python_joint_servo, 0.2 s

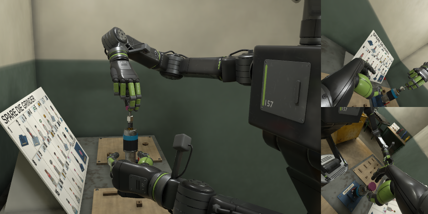R joints 83 61 -64 92 120 -92 -59, 436 -267 229, -1 0 -100, -9 100 0, 39, tips 15 20 124, 24 74 125, 6 73 125, -10 40 66, -21 39 60. L joints 37 34 -52 97 123 -19 17, 499 -26 162, -18 -98 0, -98 18 0, 25, tips 15 -19 124, 15 -74 125, 7 -43 74, -10 -40 66, -21 -39 59. Torso joints 443. Base. Camera 651 617 415, -33 -92 -20, -94 33 2
right.servo_j([1.441, 1.067, -1.117, 1.608, 2.101, -1.603, -1.025])
right.gripper.move(0.039)
right.move_thumb(0.015, 0.020, 0.124)
right.move_index(0.024, 0.074, 0.125)
right.move_middle(0.006, 0.073, 0.125)
right.move_ring(-0.010, 0.040, 0.066)
right.move_little(-0.021, 0.039, 0.060)
left.servo_j([0.650, 0.596, -0.905, 1.685, 2.145, -0.328, 0.300])
left.gripper.move(0.025)
left.move_thumb(0.015, -0.019, 0.124)
left.move_index(0.015, -0.074, 0.125)
left.move_middle(0.007, -0.043, 0.074)
left.move_ring(-0.010, -0.040, 0.066)
left.move_little(-0.021, -0.039, 0.059)
torso.move(0.443)
base.move(0.000, 0.000, 0.000)

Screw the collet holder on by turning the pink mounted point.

right.servo_j([1.472, 0.935, -1.138, 1.454, 2.145, -1.845, -1.354])
right.move_middle(0.006, 0.074, 0.125)
right.move_ring(-0.010, 0.040, 0.065)
left.servo_j([0.650, 0.598, -0.906, 1.688, 2.144, -0.327, 0.301])
left.gripper.move(0.024)
left.move_index(0.015, -0.075, 0.126)
